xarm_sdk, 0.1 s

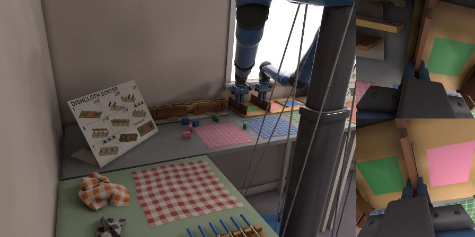R 558 -282 53, 0 1 -100, -5 -100 -1, 12. L 567 -115 52, 0 0 -100, -5 -100 0, 12. Base. Camera -789 868 629, 85 -36 -38, -39 -92 0
right.set_servo_cartesian([558.5, -282.2, 52.8, -179.4, -0.1, -3.1])
right.set_gripper_position(106)
left.set_servo_cartesian([566.9, -115.4, 52.2, -179.9, 0.2, -3.1])
left.set_gripper_position(106)
base.move(0.0, 0.0, 0.0)

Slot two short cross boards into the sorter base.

right.set_servo_cartesian([557.8, -281.9, 49.4, -179.4, -0.2, -3.1])
right.set_gripper_position(1)
left.set_servo_cartesian([566.2, -115.1, 48.9, -180.0, 0.2, -3.1])
left.set_gripper_position(4)
